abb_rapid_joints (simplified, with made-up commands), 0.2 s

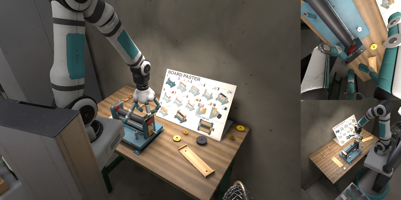R joints 18 10 140 0 30 90, 379 -106 201, 0 0 -100, -30 -95 0, 41, tips 0 -29 132, 112 -36 129, 17 23 132, -17 23 132, -111 -36 131. Torso joints 774. Base. Camera -377 -472 841, 76 34 -56, 35 -93 -9
MoveAbsJ [18.4,9.9,139.8,-0.2,30.3,89.5], v10, fine, tool0;
g_MoveTo 41.0;
Set_thumb [0.0,-28.9,132.2];
Set_index [112.4,-36.5,128.9];
Set_middle [16.7,23.0,132.2];
Set_ring [-16.6,22.8,132.3];
Set_little [-111.3,-36.3,130.6];
Set_torso [774.2];
Set_base [0.0,0.0,0.0];

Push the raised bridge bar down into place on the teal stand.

MoveAbsJ [19.8,10.3,140.0,-0.2,29.8,88.2], v30, fine, tool0;
g_MoveTo 41.3;
Set_thumb [0.0,-28.8,132.2];
Set_index [112.1,-36.8,129.1];
Set_middle [16.0,22.3,132.2];
Set_ring [-16.2,22.2,132.3];
Set_little [-113.5,-36.8,128.4];
Set_base [-0.1,-0.2,0.0];
